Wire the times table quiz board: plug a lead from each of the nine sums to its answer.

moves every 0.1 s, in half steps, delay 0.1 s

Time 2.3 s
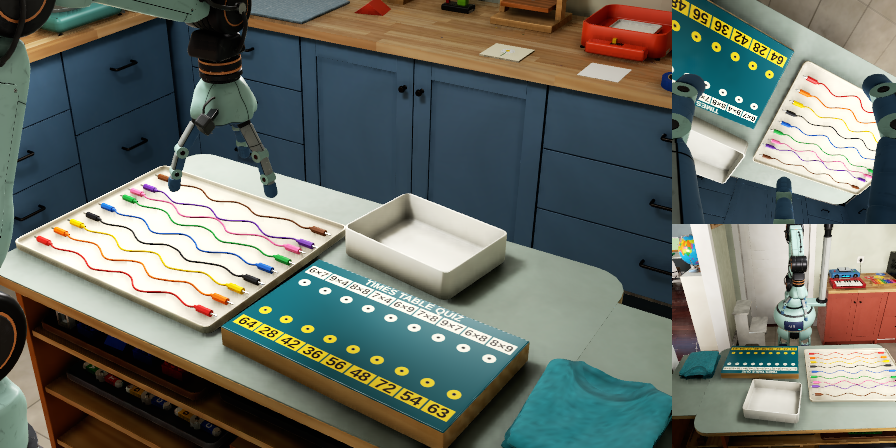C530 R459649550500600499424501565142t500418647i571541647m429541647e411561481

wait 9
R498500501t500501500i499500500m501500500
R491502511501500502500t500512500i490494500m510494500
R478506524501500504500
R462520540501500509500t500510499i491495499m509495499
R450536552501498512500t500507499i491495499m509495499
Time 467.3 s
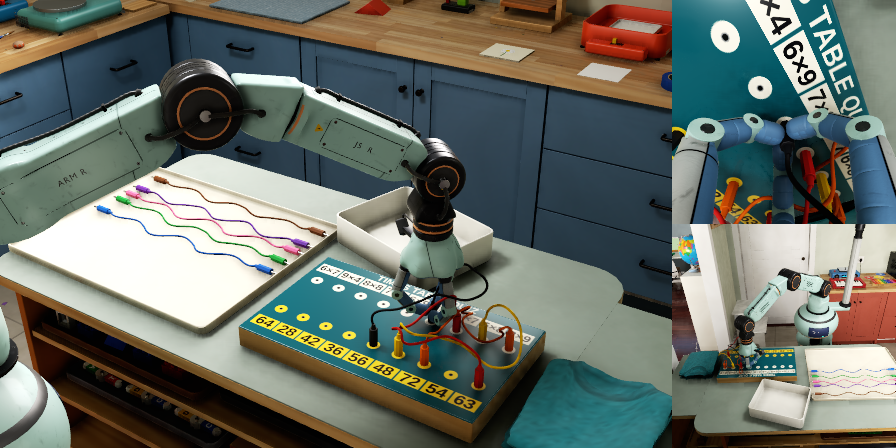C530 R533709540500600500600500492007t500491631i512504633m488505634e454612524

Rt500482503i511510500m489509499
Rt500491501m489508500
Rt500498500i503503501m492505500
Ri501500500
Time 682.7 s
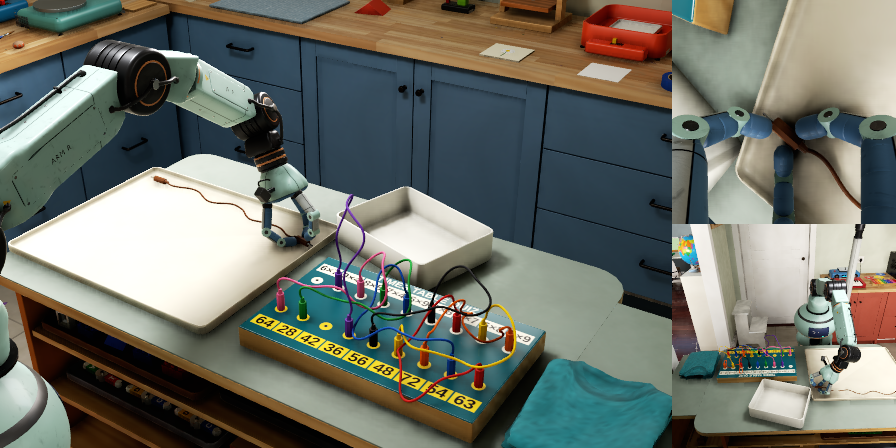C530 R482719617535586464440550562023t500480632i517510632m483509632e420621575

R500502500t500503499i497498499m504499499
Rt500506497i493496496m508496496
Rt500509495i488493492m512493492
Rt500510495i488493492m512493492
Ri488494493m512494492
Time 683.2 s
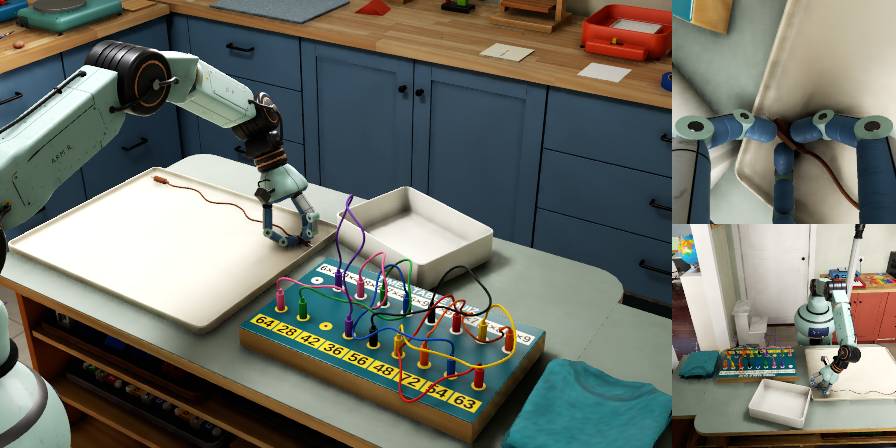C530 R482720617535586464440550562011t500487629i513506630m487506630e420621575

Rt500503500i488496492m513496492
Rt500500503i487496491m513497491
R500498500t500498504
R500492500t500497504i487497491m513498491
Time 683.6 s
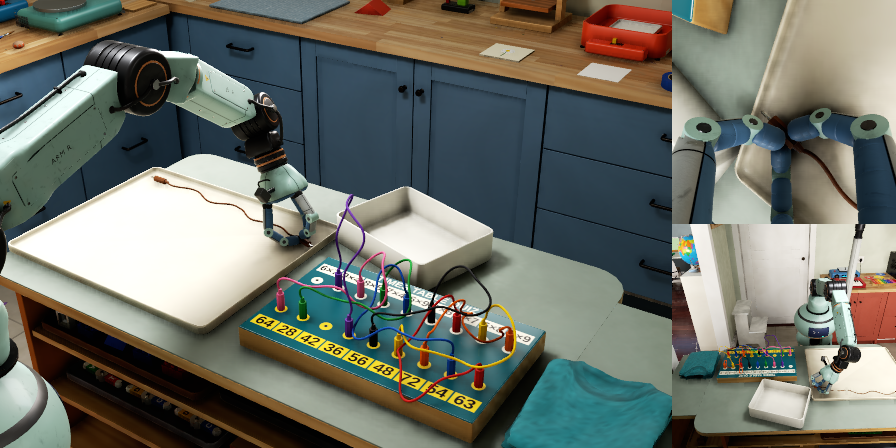C530 R482720617535586464440550562008t500492626i513505631m487504631e420621575

R500486500i488499492m512499492
R500484500i489499493m511500493
R500484500t500499501i490500493m510501493
R500486500t500498501i491500494m510501494
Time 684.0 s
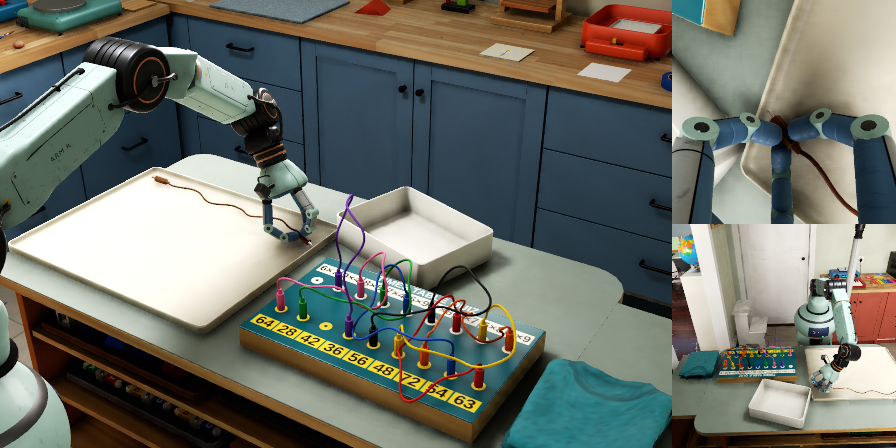C530 R482717617535586464440550562009t500489629i513505631m487505631e420619575

R500490500t500497502i491500495m509501495
Rt500501499i493498496m507498496
Rt500503498i492496495m507496495
Rt500504496m508496494
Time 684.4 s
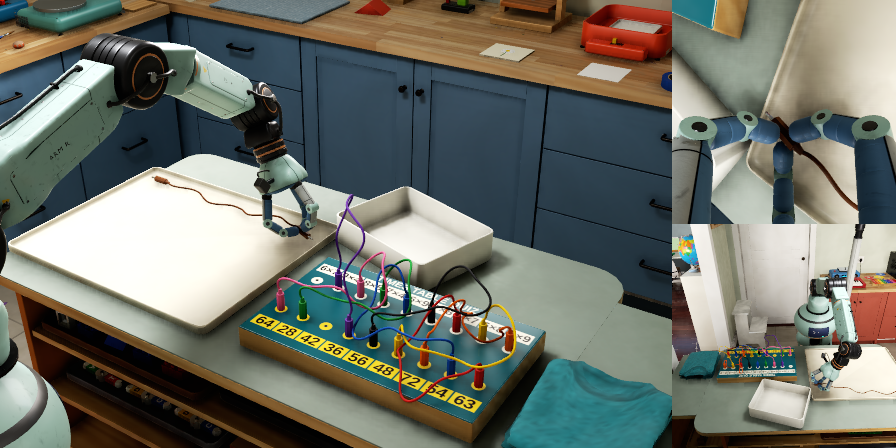C530 R482715617535586464440550562011t500487630i513506631m488506631e420618574

Rt500504498i492496494
R501496497501500502500t500503499i491496494m509496494
R500488496504500503500i490496493m510496493
R500472491508502502500t500501500
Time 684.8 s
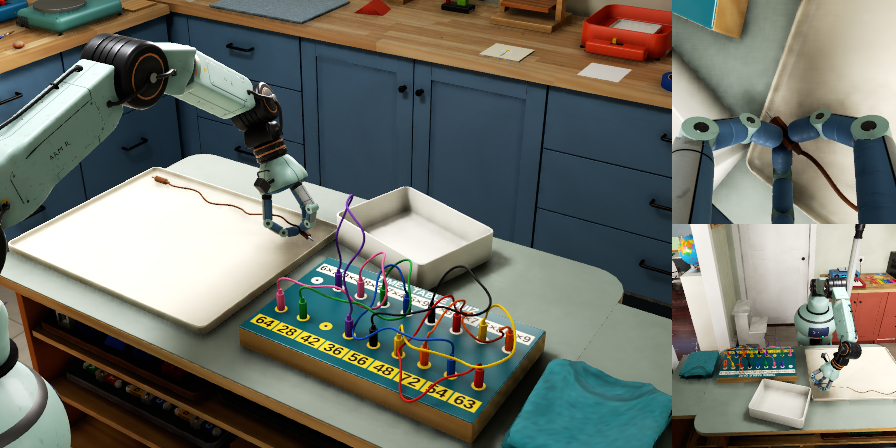C530 R482715617535587464440550562009t500490628i512505631m488505631e420617574

R498452480515506503500t500501501i491496493
R494438464522508506500t500500501m509496493
R487428443530510509500
R480424425535512510500t500500501i491497494m509497494
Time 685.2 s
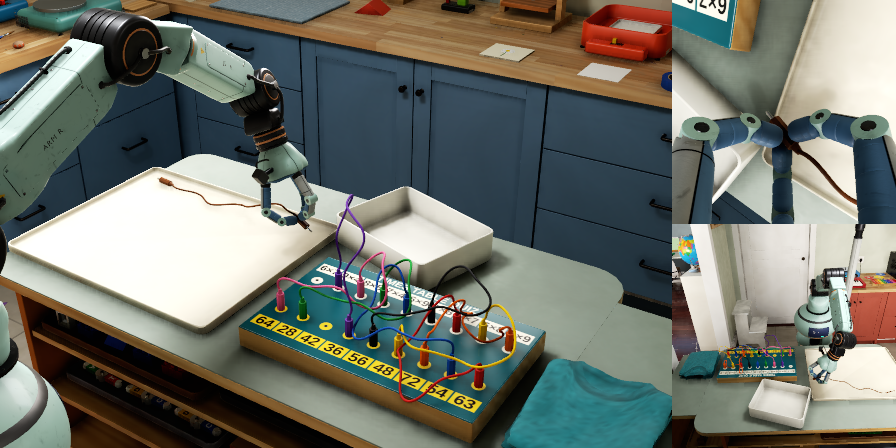C530 R482705613531591473440541569009t500490628i513505631m488505631e419604567

R471426409536512512500m509497494
R466434400534512513500t500500501i492498494
R469444396533514514500
R471452388534514516500
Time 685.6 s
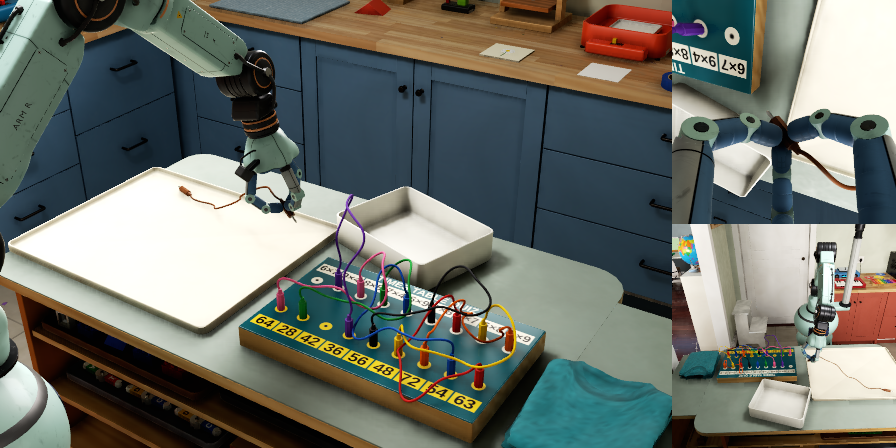C530 R476690595522597496445516582009t500489628i513505631m487505631e412577545

R476466384534512516500t500500501m508498494
R480478379533512519500
R484488379531514520500
R492496379531514520500t500500501
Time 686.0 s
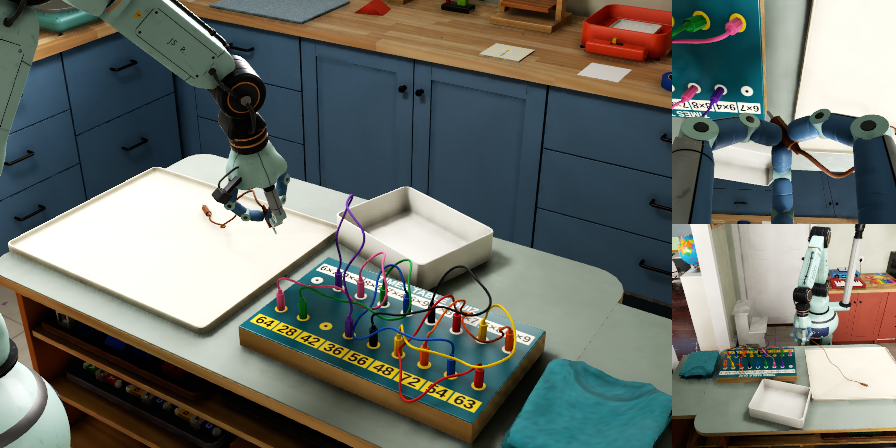C530 R470682570511597520453487587009t500489629i513505631m487505631e404564525

R503506389531512520500
R522514397531510520500
R541526403532510521500i492498495
R554534411529510521500m508498495
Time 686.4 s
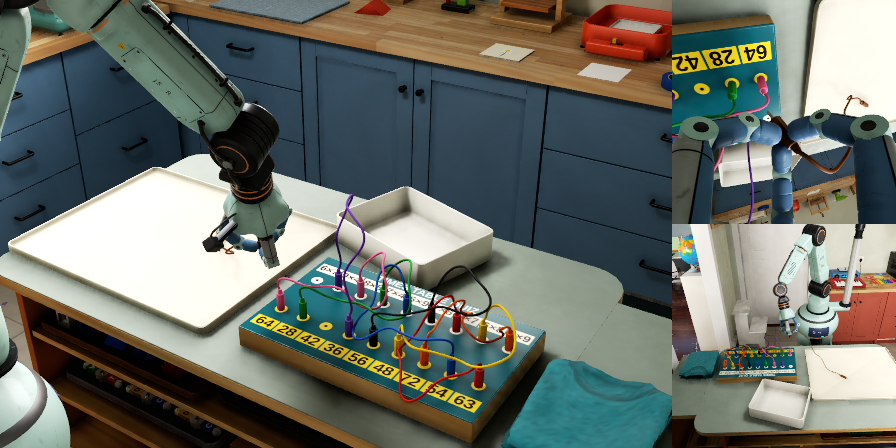C530 R471682545500590544466459585010t500489629i513505631m487505631e408564515

R561540419529510521500
R559544436526508518500t500500501
R551548463519506515500i493499495m507498495
R540550490512504509500
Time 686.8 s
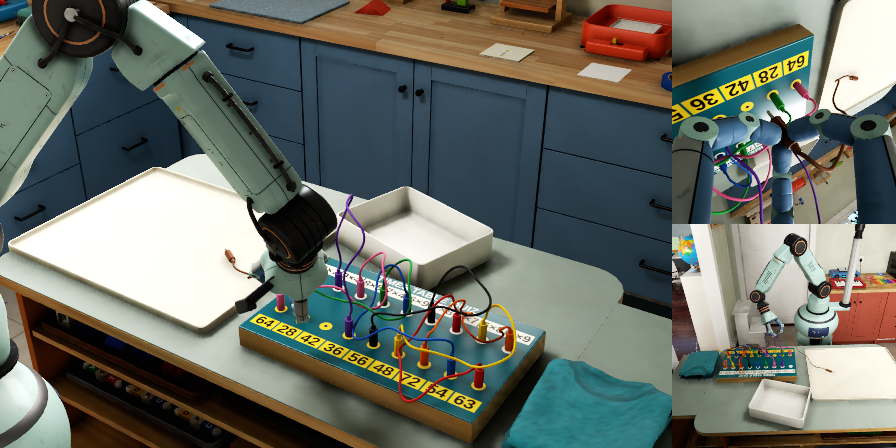C530 R483690528490578562479437575010t500489630i513505631m487505631e431576504

R529546516505502504500m507499495
R520538532503502501500
R516528542
R516518542
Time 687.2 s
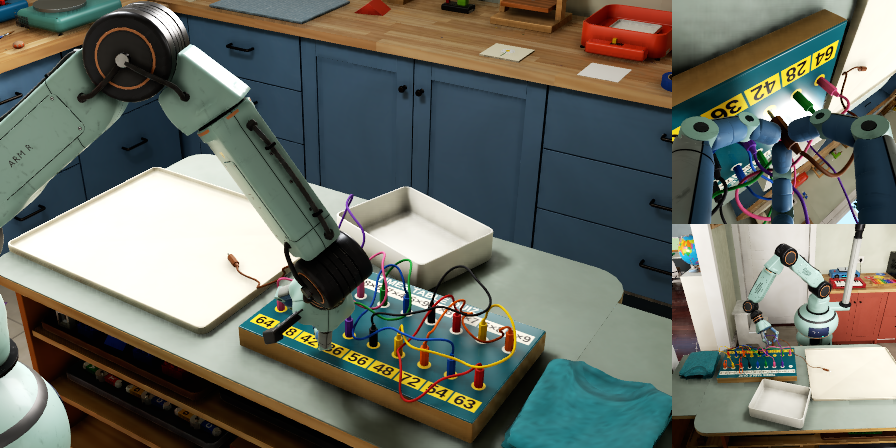C530 R490700530488573567484431571010t500488630i513505631m487505631e442587502

R514510538t500503498i492497496m508497496
R509504529
R506502519
R506502511t500502500m508498496
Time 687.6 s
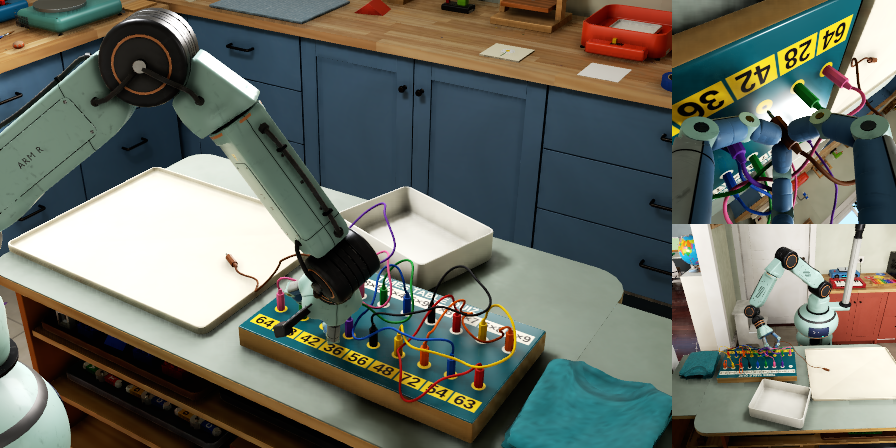C530 R492703538488573567484432571009t500489629i513505631m488505631e444589506

R503500505i493498497
Rt500500501i494499497m506499497
Ri495499498m505499498
Rt500499501i496500498m504500498
